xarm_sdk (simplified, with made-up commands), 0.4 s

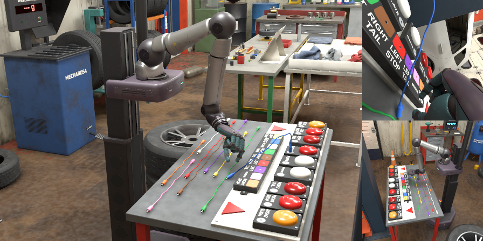R 457 -145 72, 10 -62 -77, 97 -12 22, 12, tips 15 28 124, 16 66 126, 6 43 74, -10 40 66, -21 39 59. Base. Camera 877 -1640 764, -37 87 -33, 92 38 -2
arm.set_servo_cartesian([457.4, -145.3, 71.9, 163.9, 36.2, 72.9])
arm.set_gripper_position(105)
arm.move_thumb(15.3, 27.7, 124.4)
arm.move_index(15.6, 65.8, 125.7)
arm.move_middle(6.2, 43.3, 74.2)
arm.move_ring(-9.9, 40.2, 66.1)
arm.move_little(-21.3, 38.9, 59.2)
base.move(0.0, 0.0, 0.0)

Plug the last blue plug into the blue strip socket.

arm.set_servo_cartesian([457.7, -152.9, 47.6, 167.8, 49.1, 81.7])
arm.set_gripper_position(109)
arm.move_thumb(15.4, 27.2, 124.6)
arm.move_index(15.6, 66.1, 125.1)
arm.move_middle(6.1, 43.4, 74.4)
arm.move_ring(-9.9, 40.2, 66.3)
arm.move_little(-21.1, 38.9, 59.2)
base.move(-0.2, 0.1, 0.0)
